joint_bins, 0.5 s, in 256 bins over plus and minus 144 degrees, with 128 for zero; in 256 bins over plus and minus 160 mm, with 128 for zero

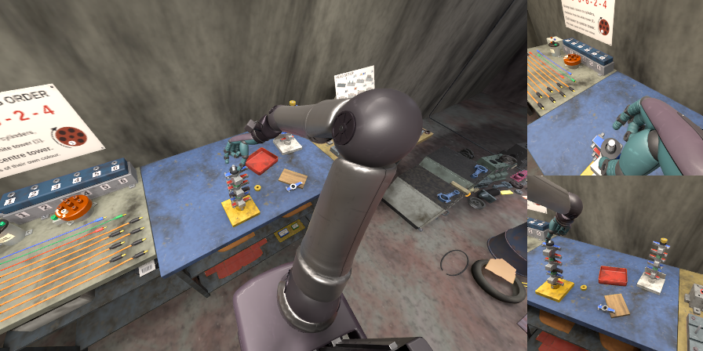R joints 37 21 31 100 42 56 -54, 506 69 1160, -27 42 -87, 84 54 0, 28, tips 15 17 124, 15 77 125, 6 44 75, -10 40 66, -21 39 60. Torso joints 755. Base. Head -19 48. Camera 16 127 1638, 63 -22 -75, -33 -94 0

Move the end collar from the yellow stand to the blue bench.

128 130 128 130 129 125 126 57 128 132 128 128 124 128 128 128 128 128 128 128 128 128 128 128 128 128 128 128 128
